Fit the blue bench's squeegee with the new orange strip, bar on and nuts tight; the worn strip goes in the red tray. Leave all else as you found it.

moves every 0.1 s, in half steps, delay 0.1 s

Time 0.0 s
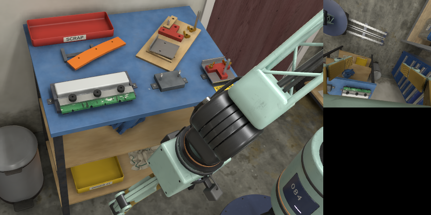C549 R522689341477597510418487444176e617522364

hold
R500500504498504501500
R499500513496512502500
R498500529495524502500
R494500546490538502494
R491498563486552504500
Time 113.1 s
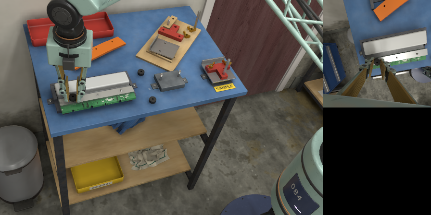C549 R462728443500600500598500519025e553571421

R500500500500416500500
R500500500500416500500
R500500500500416500500
R500500500500416500500
R500500500500416500500
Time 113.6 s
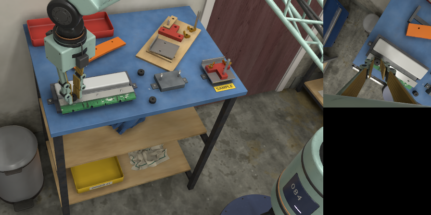C549 R462728443500600500556500583025e553571421

R500500500500416500500
R500500500500416500500
R500500500502418499500
R500500500502416499500
R500500500500416500500
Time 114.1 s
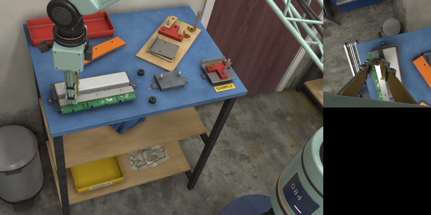C549 R462728443500600500483500599025e553571421

R500500500500416500500
R500500500502416499500
R500500500502416499500
R500500500500418500500
R500500500500418500500
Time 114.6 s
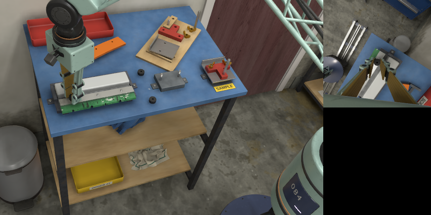C549 R462728443500600500419500559025e553572421

R500500500500416500500
R500500500500416500500
R500500500500416500500
R500500500500416500500
R500500500500416500500
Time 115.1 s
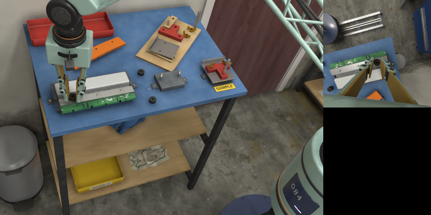C549 R462728443500600500401500486025e553572421

R500500500500418500500
R500500500500416500500
R500500500500418500500
R500500500500426500500
R500500500500438500510
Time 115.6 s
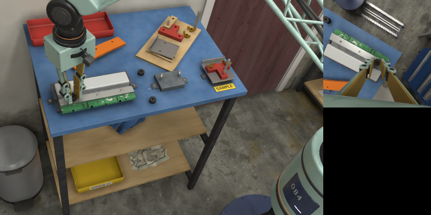C549 R462728443500600500437500423025e553571421

R500500500500456500509
R500500500500478500500
R500500500500500500500
R500500500500520500500
R500500500500542500500
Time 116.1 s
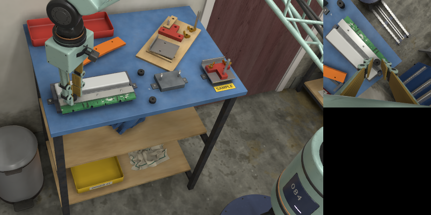C549 R462728443500600500449500414034e553571421

R500500500500560500500
R500500500500574500500
R500500500500582500500
R500500500500584500500
R500500500500584500500
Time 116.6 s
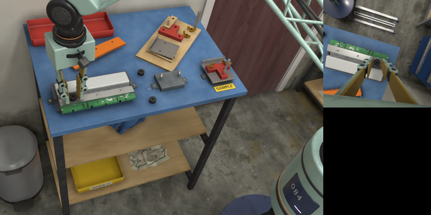C549 R462728443500600500407500464034e553572421

R500500500500582500500
R500500500500582500500
R500500500500584500500
R500500500500584500500
R500500500500582500500
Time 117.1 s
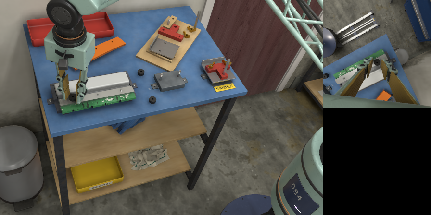C549 R462728443500600500408500539034e553571421

R500500500500582500500
R500500500500584500500
R500500500500584500500
R500500500500584500500
R500500500500582500500
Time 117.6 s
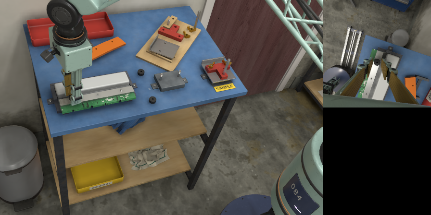C549 R462728443500600500461500592034e553571421

R500500500500582500500
R500500500500584500500
R500500500500584500500
R500500500500584500500
R500500500500582500500
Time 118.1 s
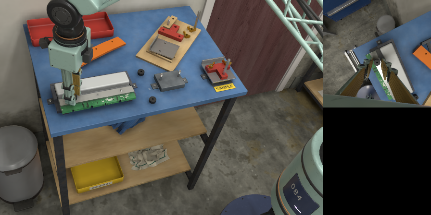C549 R462728443500600500536500593034e553571421

R500500500500582500500
R500500500500582500500
R500500500500584500500
R500500500500584500500
R500500500500584500500
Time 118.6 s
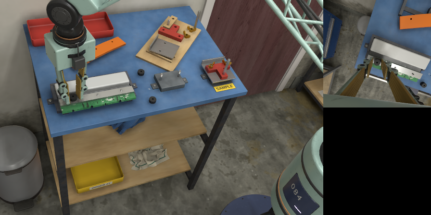C549 R462728443500600500591500542034e553571421

R500500500500582500500
R500500500500582500500
R500500500500584500500
R500500500500584500500
R500500500500582500500
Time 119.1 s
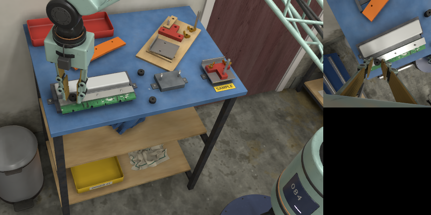C549 R462728443500600500594500467034e553572421

R500500500500582500500
R500500500501584502500
R500500500501584502500
R499500498500584500500
R500500500500580500500
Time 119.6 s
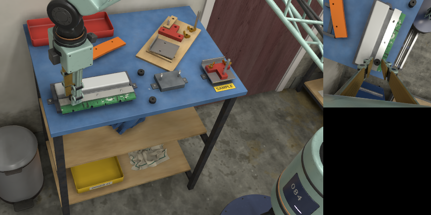C549 R462728443500600500545500411034e553571421

R500500500500572500500
R500498500500558500485
R500500500500540500500
R500502500500522500500
hold
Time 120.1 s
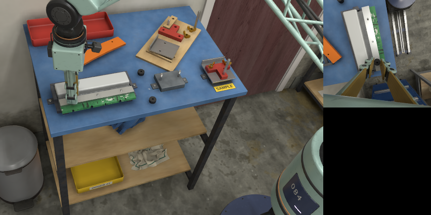C549 R462728443500600500500500400025e553572421

hold
R500500500500498500493
R500500500500500500504
R500500500500500500500
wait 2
R500500500500492500500
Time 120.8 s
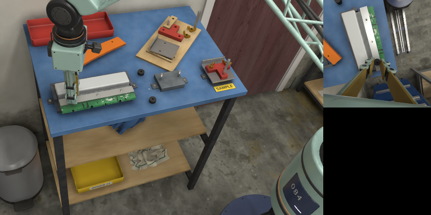C549 R462728443500600500500500400024e553572421

R500500500500480500500
R500500500500462500500
R500500500500444500500
R500500500500428500500
R500500500500420500500
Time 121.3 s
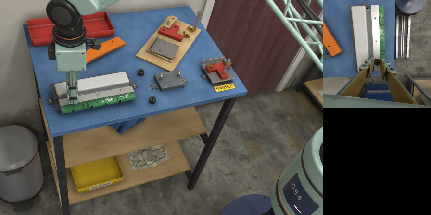C549 R462728443500600500532500405024e553571421

R500500500500418500500
R500500500500418500500
R500500500500416500500
R500500500500416500500
R500500500500416500500
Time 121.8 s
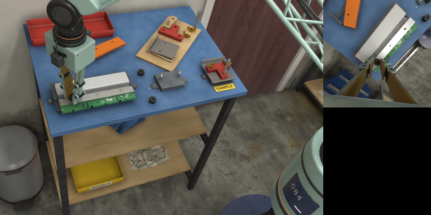C549 R462728443500600500589500454024e553571421

R500500500500416500500
R500500500500418500500
R500500500500418500500
R500500500500416500500
R500500500500416500500
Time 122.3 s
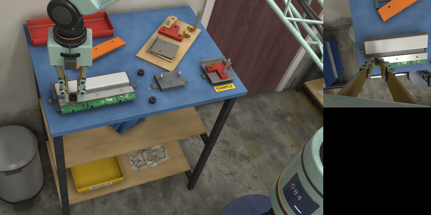C549 R462728443500600500596501528024e553571421

R500500500502416499500
R500500500502416499500
R500500500500416500500
R500500500500418500500
R500500500502418499500
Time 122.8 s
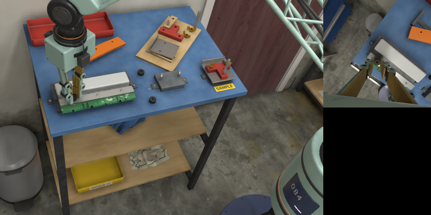C549 R462728443500600499549501587024e553571421

R500500500502416499500
R500500500500416500500
R500500500500416500500
R500500500502418499500
R499500498502416499500
